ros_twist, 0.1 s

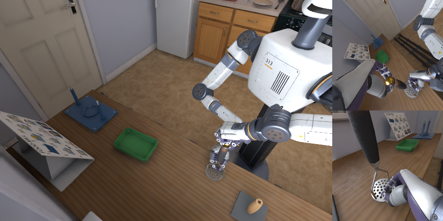R 421 112 14, 42 54 -73, 79 -61 0, 0, tips 20 36 123, 17 54 122, 6 44 72, -10 41 64, -22 39 58. L 442 121 257, 0 0 -100, -45 89 0, 18, tips 16 -30 124, 24 -63 125, 7 -63 125, -10 -43 56, -22 -42 51. Base. Camera 829 372 854, -31 -61 -73, -89 45 0

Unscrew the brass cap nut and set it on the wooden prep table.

right_twist: {linear: {x: 0.000, y: 0.000, z: 0.000}, angular: {x: 0.00, y: 0.00, z: 0.00}}
right_gripper: {position: 0.009}
right_thumb: {thumb_x: 0.000, thumb_y: 0.000, thumb_z: 0.000}
right_index: {index_x: 0.000, index_y: 0.000, index_z: 0.000}
right_middle: {middle_x: 0.000, middle_y: 0.000, middle_z: 0.000}
right_ring: {ring_x: 0.000, ring_y: 0.000, ring_z: 0.000}
right_little: {little_x: 0.000, little_y: 0.000, little_z: 0.000}
left_twist: {linear: {x: -0.008, y: 0.002, z: 0.000}, angular: {x: -0.01, y: -0.02, z: 0.92}}
left_gripper: {position: 0.003}
left_thumb: {thumb_x: 0.000, thumb_y: 0.000, thumb_z: 0.000}
left_index: {index_x: 0.000, index_y: 0.000, index_z: 0.000}
left_middle: {middle_x: 0.000, middle_y: 0.000, middle_z: 0.000}
left_ring: {ring_x: 0.000, ring_y: 0.000, ring_z: 0.000}
left_little: {little_x: 0.000, little_y: 0.000, little_z: 0.000}
cmd_vel: {linear: {x: 0.000, y: 0.000}, angular: {z: 0.00}}
